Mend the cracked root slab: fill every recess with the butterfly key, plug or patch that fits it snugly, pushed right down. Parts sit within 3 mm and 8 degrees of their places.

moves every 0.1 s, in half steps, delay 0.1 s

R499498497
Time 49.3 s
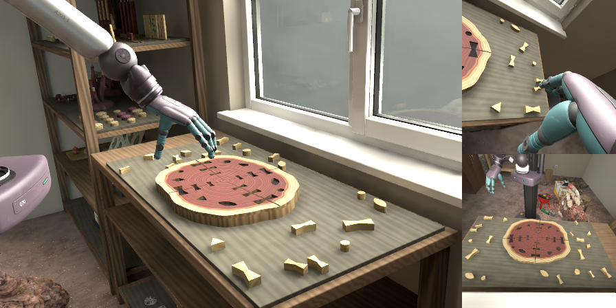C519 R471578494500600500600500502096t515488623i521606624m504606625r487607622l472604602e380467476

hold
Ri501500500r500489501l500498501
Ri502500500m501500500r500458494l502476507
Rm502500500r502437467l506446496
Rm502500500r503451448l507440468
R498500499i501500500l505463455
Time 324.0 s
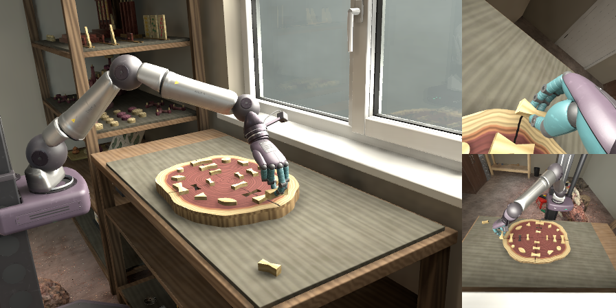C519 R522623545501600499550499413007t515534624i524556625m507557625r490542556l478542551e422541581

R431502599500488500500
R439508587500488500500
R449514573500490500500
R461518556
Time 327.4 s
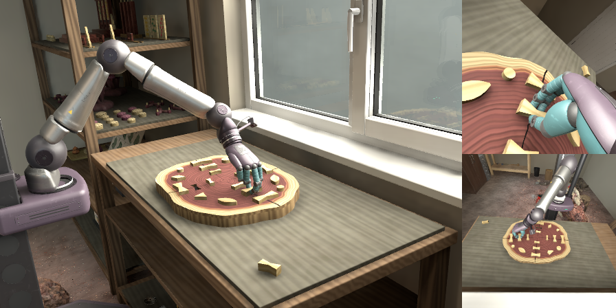C519 R508632564503600498557496418008t515533625i524556626m506557625r490543556l478542551e414534594

R498484499t500490500i500513500m500511500r500499502l500499501
R498470499t500482499i500518499m500517500r500498504l501497503
R494464506503500503500t500489500i500513500m500513501r500499503l500499504
R486470516507500505500t500496500m500506500r500499506l500499503
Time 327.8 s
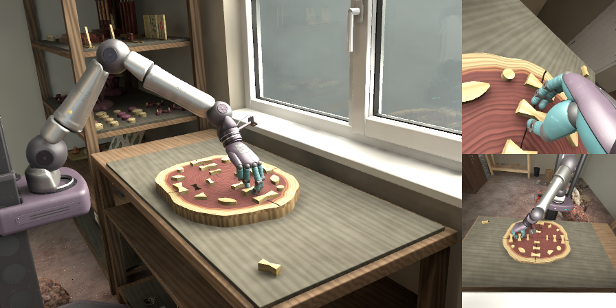C519 R508630564503600498557496418031t515523624i524569625m506568625r490542558l478540552e413533593

R479482524510500508500l500501504
R475492529512500508500r500499505
R478500526510500508500r500500502
R483506517r500500502l500500501
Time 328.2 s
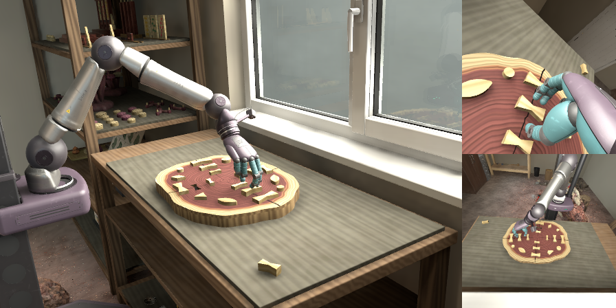C519 R506626568499600502557502418041t515519624i524575626m506574625r490540564l478540557e410531592

R490508509503500503500
R494510504l500499501
R497514501l501499502
R498518499
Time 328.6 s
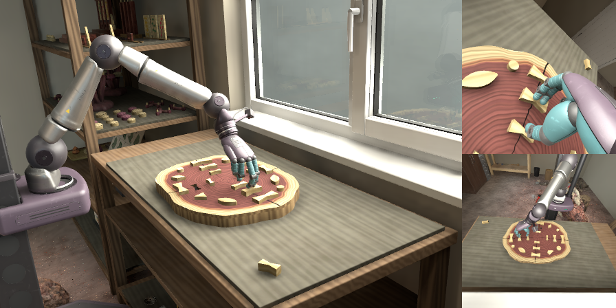C519 R504627570497600505557506418041t515519624i524575626m506574625r490540566l478540558e410531591

R499528497
R498538499m500501501
R498538499m500502501
Ri501503501m500503501
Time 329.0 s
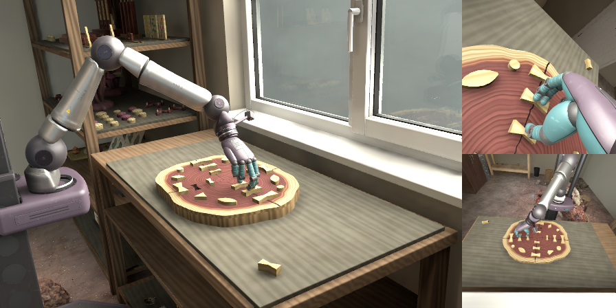C519 R504629570498600504557504418039t515519624i523572625m506573624r490540566l479539560e411531592

R495532502i501505501m500504502
Rm500505502
Ri501506502m500506502
Ri501507502
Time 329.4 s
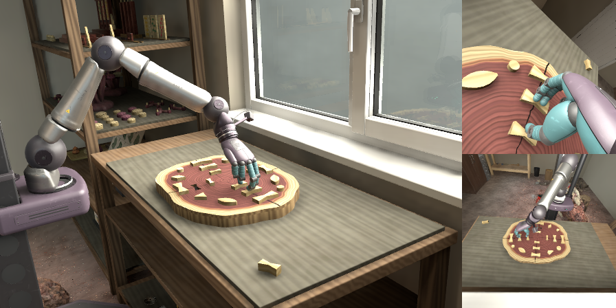C519 R504629570500600503557503418038t515519624i523571624m506572624r490540566l479539560e411532593

R495520502t500487500i502521501m500520502
R496500501i502524501m501523502
R498488495t500491500i502525500m501524501e497494480
R501482479i501520499m501518501
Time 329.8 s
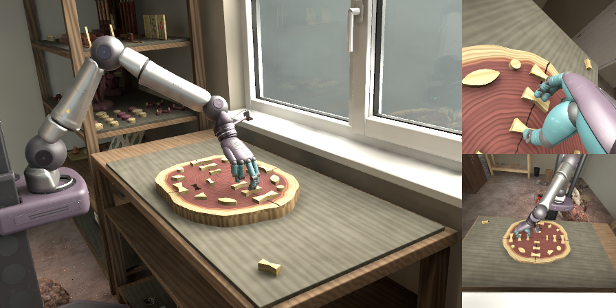C519 R504629571498600504557504418069t515507625i525593625m507591626r490540566l479539560e410531592

R503478463503496503500i499498500m500504500
R504480442502494501500i499491501m500492500
R506486417500492500500i499490501m500489500
R509492391499490497500i500495500
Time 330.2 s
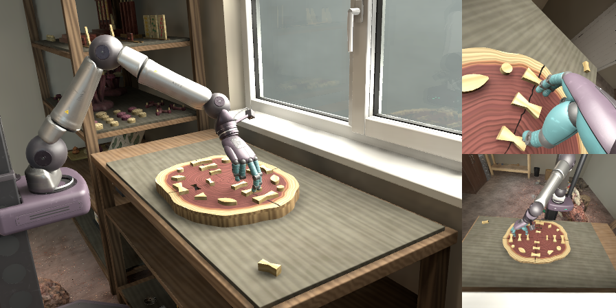C519 R505626564497600505559506419069t515507625i524590626m507592626r490540566l479539560e410530588

R511496372499488497500
R511498362499488497500
R512500358497488497500
R510500359497486497500
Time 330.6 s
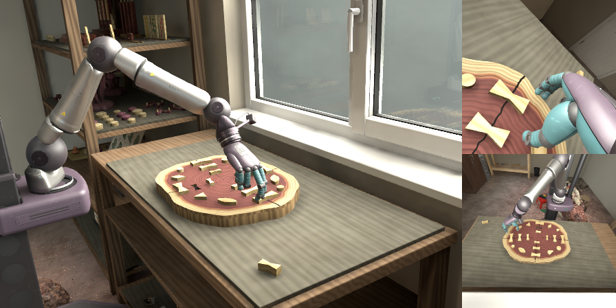C519 R507626544497600504564505423065t515507625i524587625m507587626r490540566l479539560e411531579

R512500360497486497500
R510498359499486497500
R512498358499488497500e508530401
R512498358497488497500e505534398
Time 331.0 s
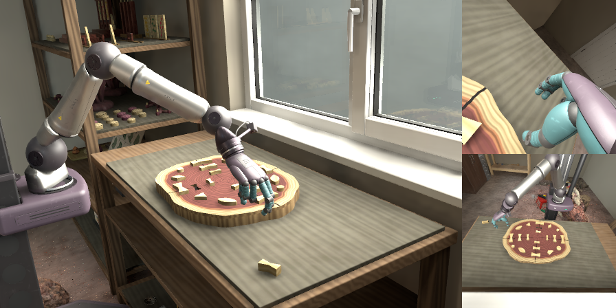C519 R509626521498600503570503428065t515507625i524587625m507587626r490540566l479539560e414534566

R510498359497488497500e502540399
R510498359497486497500
R510500364499486497500
R510504370499488497500
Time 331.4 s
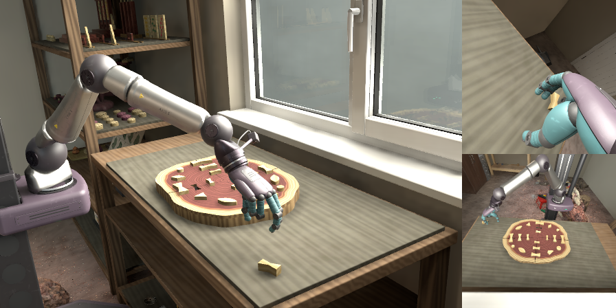C519 R512626498499600501575502434065t515507625i524587625m507587626r490540566l479539560e415540549

R507508384499490497500
R505516402499492497500
R503520427499494497500
R502526452499496497500
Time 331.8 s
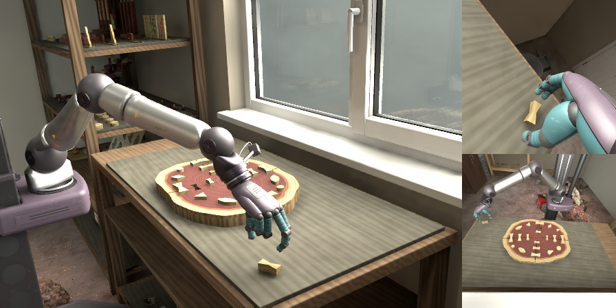C519 R514628480499600501579501438065t515507625i524587625m507587626r490540566l479539560e415550536

R499524472
R500520487
R499514496
hold
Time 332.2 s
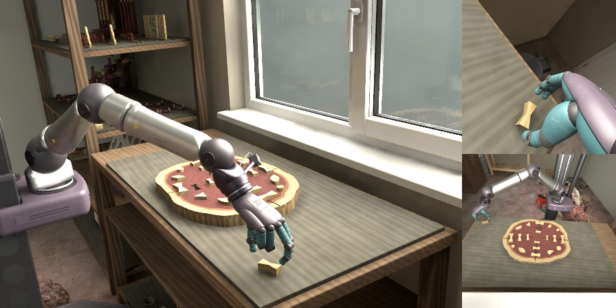C519 R514632475500600500579500439065t515507625i524587625m507587626r490540566l479539560e416555531

hold
R497500501
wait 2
R497508501500498500500t500504500i500495500m500495500
R497518501
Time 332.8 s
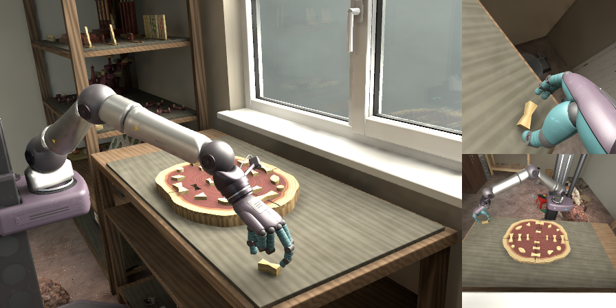C519 R514633475500600500579500439065t515507625i524587625m507587626r490540566l479539560e417556531

R497528501i500495500m500495500
R497530501t500504500i500495500m500495500
R497524501t500504500i500495500m500494500
R499516502t500504500i500495500m500494500
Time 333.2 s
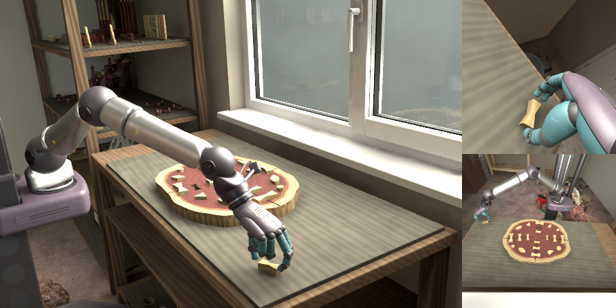C519 R514637475500600500580500440054t515511625i524581625m507581626r490540566l479539560e417557530

R499508502t500504500i500495500m500494500
Rt500504500i500495500m500494500
Rt500499500i500498500m500499500
Rt501508499i499497499m499496498r500500499l500500499
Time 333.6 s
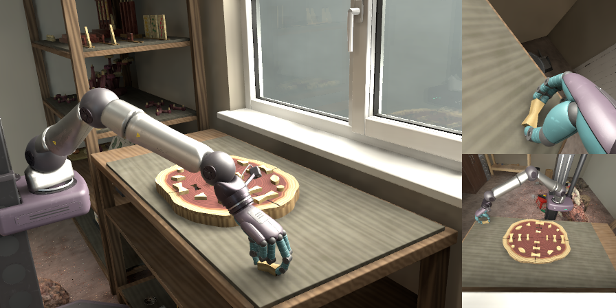C519 R515639475500600500580500440045t515514625i524575626m507574626r490540566l479539560e418558530

Rt501518497i499494499m499493497r500500497l500500497
Rt502524495i499491498m499490496
R498498499t501522496m500490497r500500497l501500497
Rt501523496i499489498m500488497r500500497
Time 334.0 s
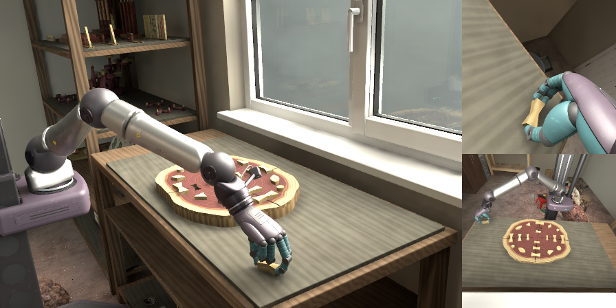C519 R515639475500600500580500440043t515516624i523574625m506574625r490540564l479539557e418558530

Rl501501498
Rr500500497l500500498
R497486501
R497462501r500500497l500500498
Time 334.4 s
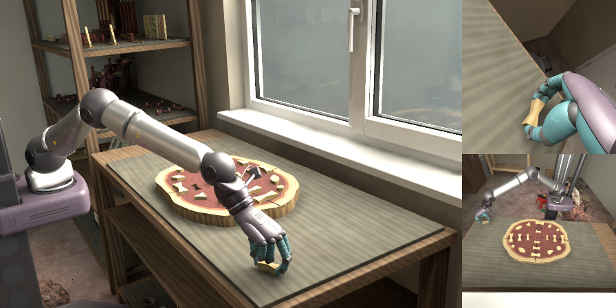C519 R515639475500600500580500440042t515516624i523574625m506573625r491540561l479540555e418558530

R496436505
R493420514498502499500
R487424531500504500500r499501498l500501498
R479440554500506500500
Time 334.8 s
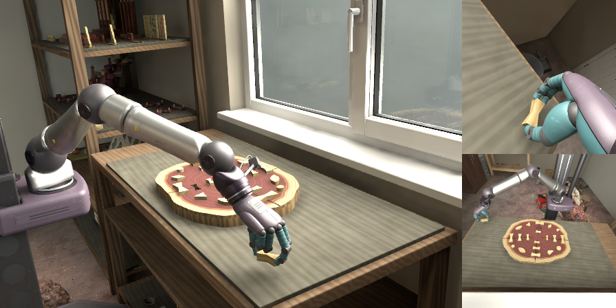C519 R514632475500600500580500440042t515516624i523574625m506573625r491540558l479540553e416555532

R470460578500510500500
R461478603500512500500t501523495r500502499l500501499
R453490619500514500500e475420589
R448496628502516501500e473426594
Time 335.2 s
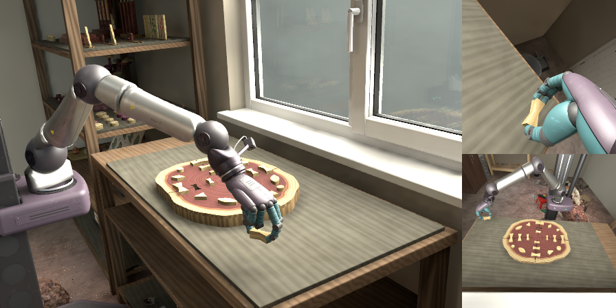C519 R510624489500600500576500435042t515516624i523574625m506573625r490542556l478542551e412540545

R446498629502516501500
R446498629502516501500
R444498629500516500500
R444498629500518500500
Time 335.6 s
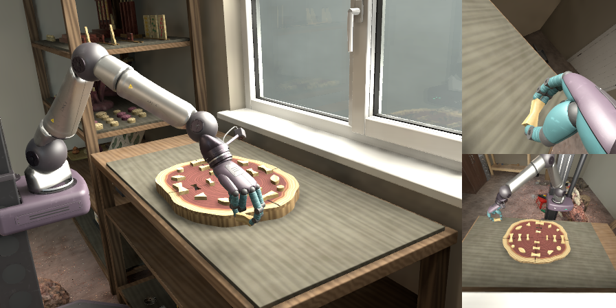C519 R501624510500600501570500429042t515516624i523574625m506573625r490543556l478542551e407529561

R441498630500518500500
R442498628502516501500
R440498627502516501500
R441500625502516501500e451472572
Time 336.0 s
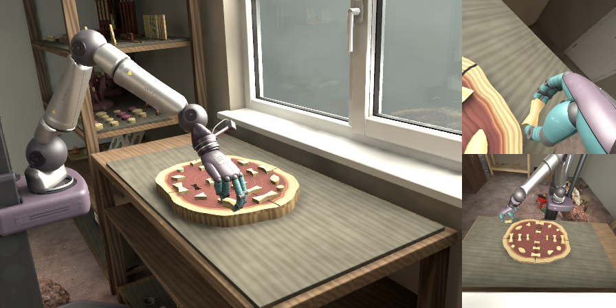C519 R493624528501600500564500423042t515516624i523574625m506573625r490543556l478542551e402525574

R438500627500516500500e448474562
R439500625500516500500e446478555
R437498624500516500500
R437498624502516501500
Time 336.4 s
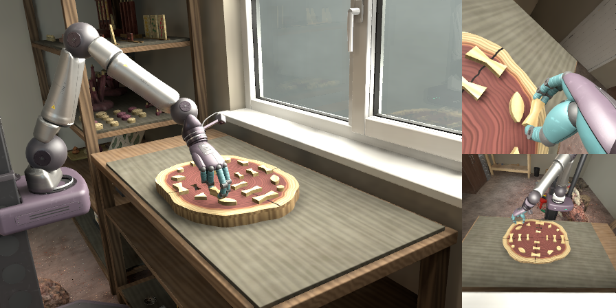C519 R483624549501600501557500418042t515516624i523574625m506573625r490543556l478542551e394520585

R436500620502516501500
R438504614502514501500
R445508601502514501500
R453514585500512500500
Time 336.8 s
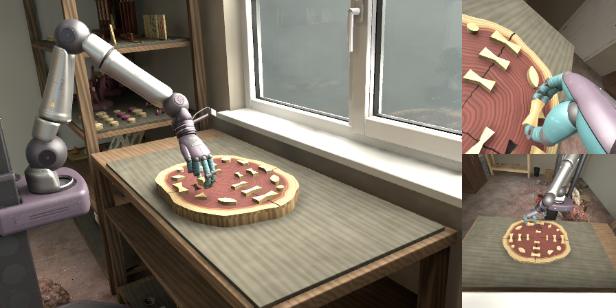C519 R471624571501600501548500412042t515516624i523574625m506573625r490543556l478542551e384518593

R465518564t500522495
R475524542500506500500
R485522524
R492518510
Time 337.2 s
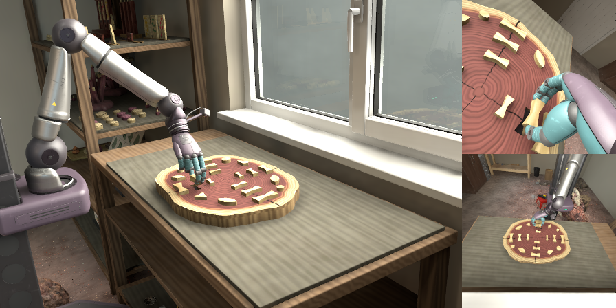C519 R466626580502600501544500410042t514516624i523574625m506574625r490543556l478542551e383518595

R497512503502500501500
hold
hold
hold
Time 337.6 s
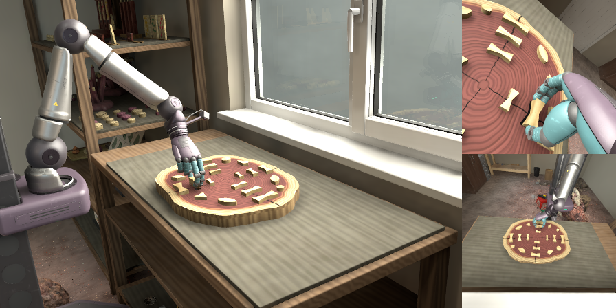C519 R465629582502600501543500410042t514516624i523574625m506574625r490543556l478542551e384518596

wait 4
R499498496t502523496
hold
hold
hold
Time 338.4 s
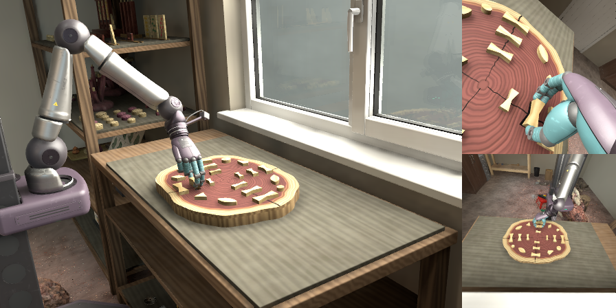C519 R465629582501600501544501410042t514516624i523574625m506573625r490543556l478542551e385518596

hold
R500500500500504500500
R502502501497506501500
R502504501497506501500
R502506501
R500508500
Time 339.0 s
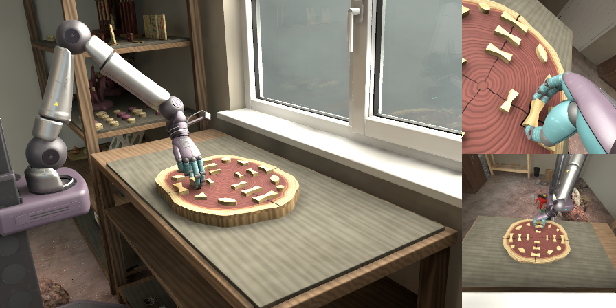C519 R466629582501600500541500409042t514516624i523574625m506573625r490543556l478542551e386519597

R500510500
R498516499
R498520499
R498518499t503523495m500489497
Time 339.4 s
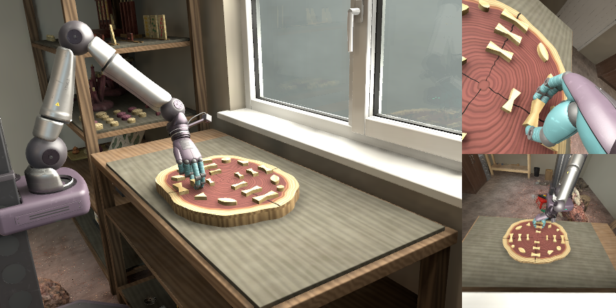C519 R466631582501600500541500409042t514516624i523574625m506573625r490543556l478542551e387520599

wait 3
R498506499t502512499i500495499m500494499
R498502499t500500501i500500501m500499500
R498500499t500498500i500502500m500502500
R498496499t500496500i500504500m500504500
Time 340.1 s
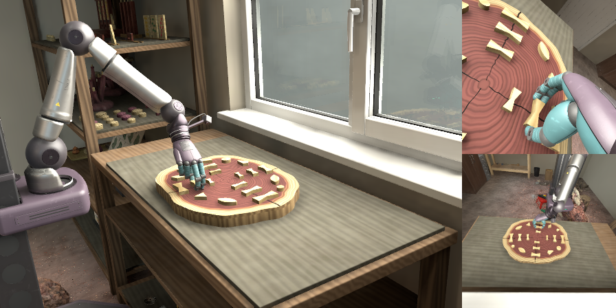C519 R466632582501600500541500409045t514514625i524575626m507574625r490543556l478542551e387520599

R498482499t500495500i500507500m500508500r500499502l500499501
R497466501t501496500m500508500r500497503l501498505
R491462507501500503500t501500500m500504500r500498506l500499504
R483468519504500508500r500499504l501498504
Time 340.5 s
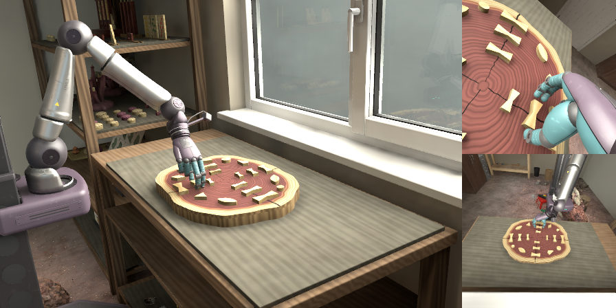C519 R466629582501600500541500409057t514510625i524581626m507582625r490540559l479540554e386519598

R473484529504500512500r500500503l500499504
R468494535504500514500r500500502l501499504
R470502530502500513500r500500502l500500503
R477506522503500510500r500500502
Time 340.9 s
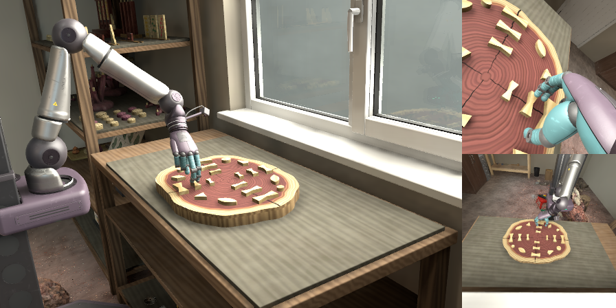C519 R461626588494600502541504409055t515511624i524582626m507582625r490540563l479539559e383518596

R488508511r500500502
R494510504r500500502
R497514501
R498518499
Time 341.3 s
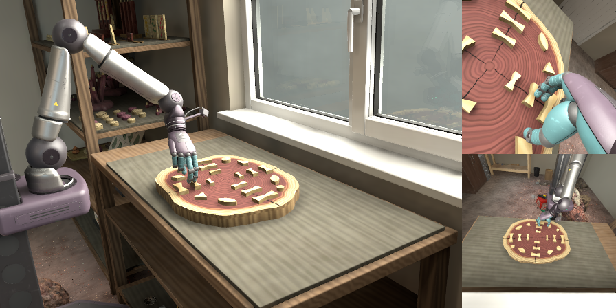C519 R459627589492600503540506409055t515511624i524582626m507582625r490540566l478539559e383518597

R498528499
R498536499
R496536499
hold
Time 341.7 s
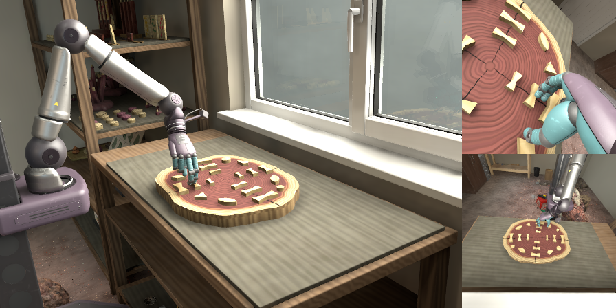C519 R460629589494600502540504409055t515511624i522580625m507582625r490540566l478539559e384518598

Ri502502501
Ri502503502
Ri502504502
hold
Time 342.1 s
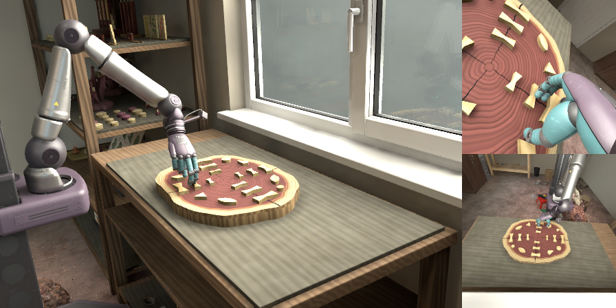C519 R460629589495600500540502408054t515511624i523579624m507582625r490540566l478539559e384519598

R497524501t500489500i503517501m500511500
R497510501t500483500i503524500m500517500
R497492501i503527500
R499476497i503526498
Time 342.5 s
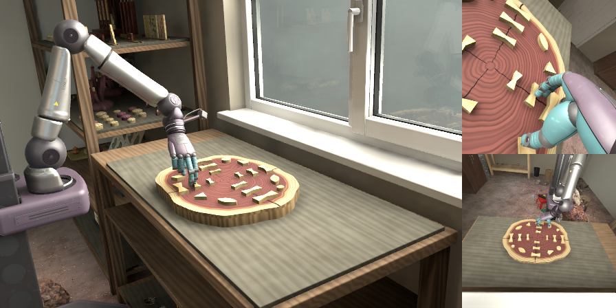C519 R459629590495600501541503409077t515498625i523586626m507596625r490540566l478539559e384519598

R499450496504496506500i501516496
R499418497502490501500i499500500
R496402499501478498500i498496501
R496398499500466494500i499493502
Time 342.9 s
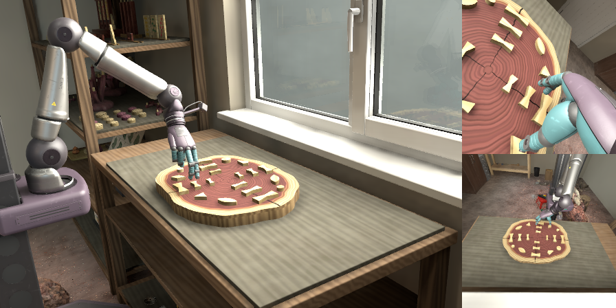C519 R459621589492600502543505410093t515494624i525607624m507599625r490540566l478539559e380517595

R496410499500460494500
R496432499500462494500i500500499
R498450499500468494500i500502499
R498460499500470494500i500503498
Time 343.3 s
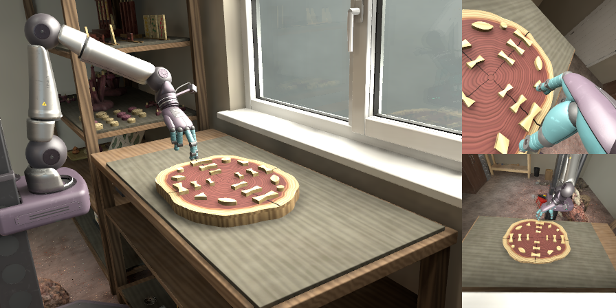C519 R459607589495600501561504421088t515494624i524596627m507599625r490540566l478539559e368513586

R498460499500470494500i500504498
R498458499500466494500i500504498
R499462497500468494500i500504498
R499470497499474496500i500504498
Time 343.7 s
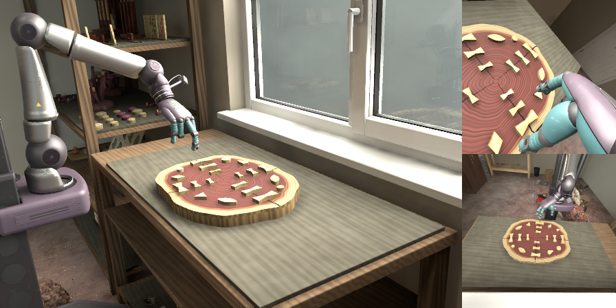C519 R459600589498600500574501433088t515494624i523595627m507599625r490540566l478539559e361512581

R499480497499482497500
Ri501504498
Ri501504498
Ri501504498
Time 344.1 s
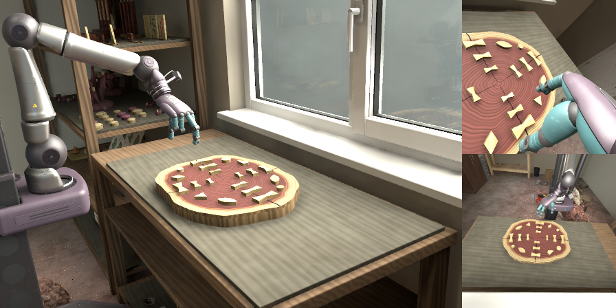C519 R459597589500600499581500441088t515494624i523595627m507599625r490540566l478539559e357512578

Ri500504498
Ri500504498
Ri500504498
Ri500504498
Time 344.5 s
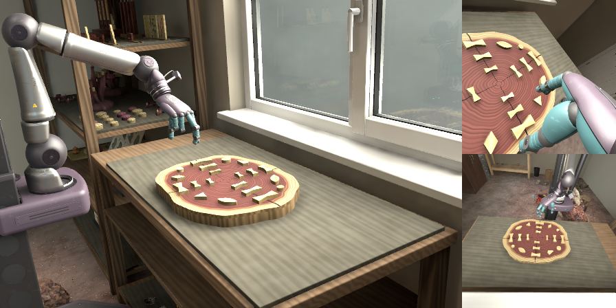C519 R459597589500600499581500441087t515494624i523595627m507599625r490540566l478539559e357512578

Ri500505498
hold
hold
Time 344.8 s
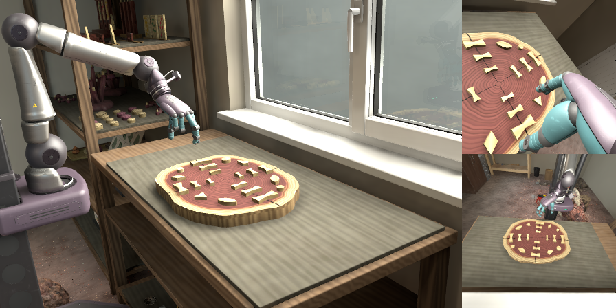C519 R459597589500600499581500441088t515494624i523595627m507599625r490540566l478539559e357512578

Ri501504498
Ri501504498
Ri501504498
Ri500504498
Ri500504498
Ri500504498
Ri500504498
Ri501504498
Ri501504498
Ri501505498
Ri500505498
hold
Ri500504498
Ri500504498
Ri500504498
Ri501504498
Ri501504498
Ri501504498
Ri500504498
Ri500504498
Ri500505498
Ri500505498
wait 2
Ri501504498
done
